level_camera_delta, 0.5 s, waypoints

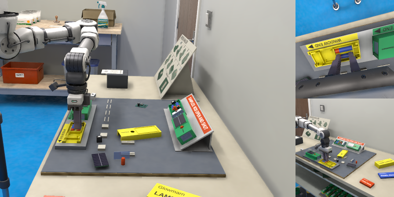R -225 477 1038, 0 100 0, -5 0 100, 24. Base. Camera 1346, 2 33 94, 100 -5 0

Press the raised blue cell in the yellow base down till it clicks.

R505485497500499500499
